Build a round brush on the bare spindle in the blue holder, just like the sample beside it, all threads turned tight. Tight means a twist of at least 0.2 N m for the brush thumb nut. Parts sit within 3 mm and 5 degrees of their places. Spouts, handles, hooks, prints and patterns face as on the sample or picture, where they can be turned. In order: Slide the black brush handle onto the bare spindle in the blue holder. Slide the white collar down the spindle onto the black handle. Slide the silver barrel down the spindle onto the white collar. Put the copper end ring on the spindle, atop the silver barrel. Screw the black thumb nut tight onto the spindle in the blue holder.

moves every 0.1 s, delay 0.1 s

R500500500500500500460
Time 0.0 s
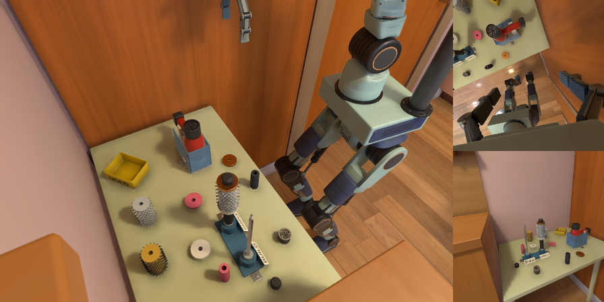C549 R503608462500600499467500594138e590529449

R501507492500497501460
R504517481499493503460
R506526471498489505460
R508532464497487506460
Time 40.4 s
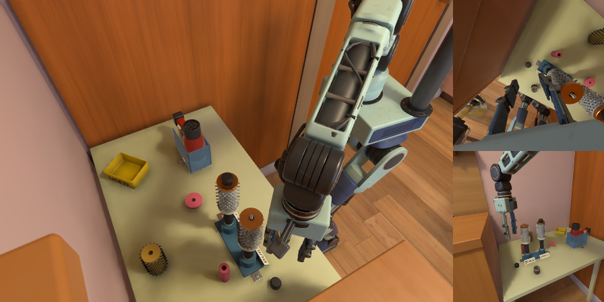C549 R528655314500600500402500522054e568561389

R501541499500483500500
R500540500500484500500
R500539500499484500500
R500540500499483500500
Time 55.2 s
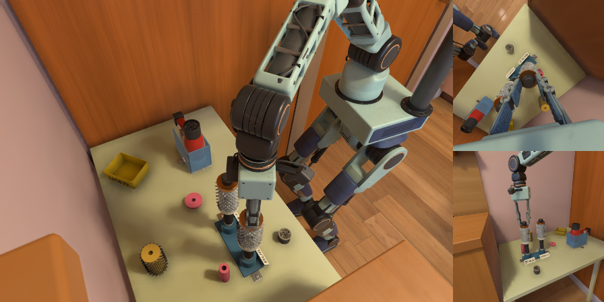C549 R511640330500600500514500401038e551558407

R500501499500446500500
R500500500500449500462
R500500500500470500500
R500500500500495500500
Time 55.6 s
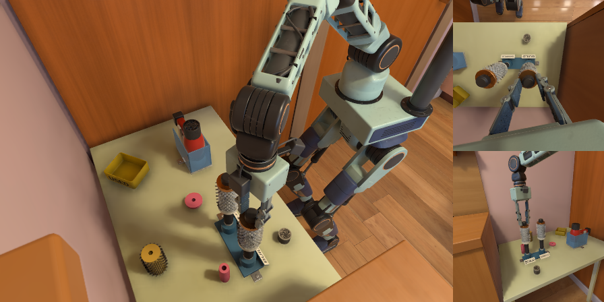C549 R511640330500600500574500433038e548560409

R500500500500523500500
R500500500500545500500
R500500500500553500500
R500500500500556500500
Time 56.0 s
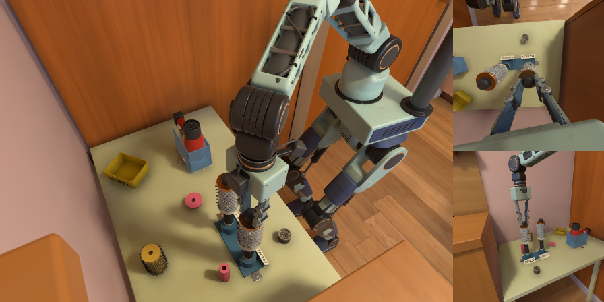C549 R511640330500600500555500416028e549559408

R500500500500555500500
R500500500500556500500
R500500500500555500500
R500500500500555500500
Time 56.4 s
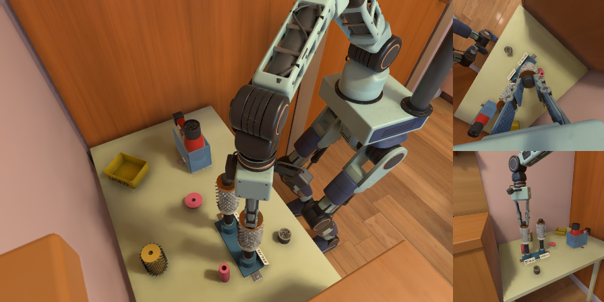C549 R511640330500600500464500407028e554557405

R500500500500555500500
R500500500500554500500
R500500500500554500500
R500500500500555500500
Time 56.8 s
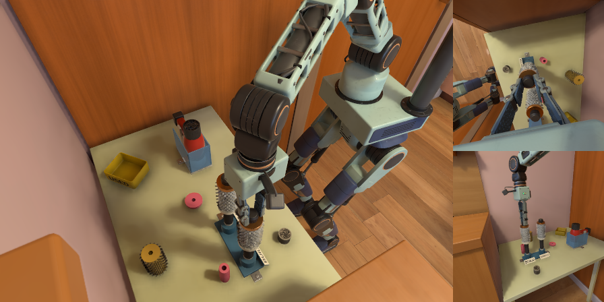C549 R511640330500600499411500455028e557556403

R500500500500554500500
R500500500501554500500
R500500500501555500500
R500500500500555500500
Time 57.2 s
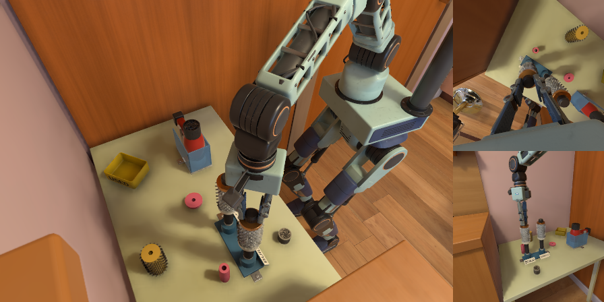C549 R511640330500600500411500545028e562555400

R500500501500555500500
R501500500500554500500
R501500500500556500500
R500500500500555500500
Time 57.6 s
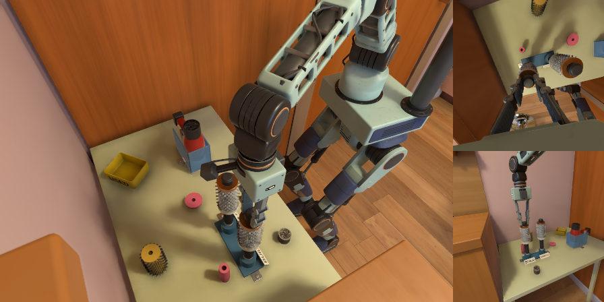C549 R511640330500600499473501596028e566555397

R500500500500556500500e510502490
R500500500500555500500
R500500500500555500500
R500500501500555500500
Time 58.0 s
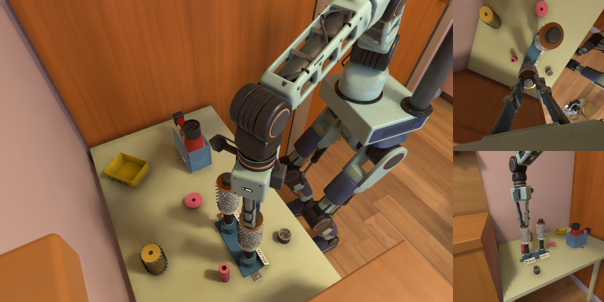C549 R511640330500600499554501584028e570556394

R500500500500555500500
R500500500501554500500
R500500500501554500500
R500500501500555500500
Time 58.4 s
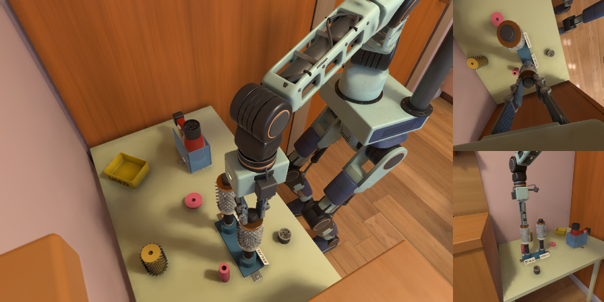C549 R511640330500600500599500517028e573557390

R500500501500556500500
R500500500501551500500
R500500500501532500500
R500500500500511500500
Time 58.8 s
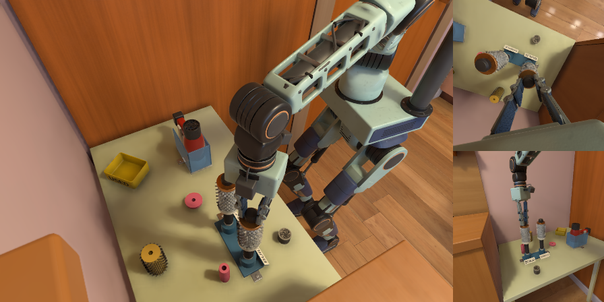C549 R511641330500600500585500448028e575558388

hold
hold
R500500500500501500510
R500500501500498500500
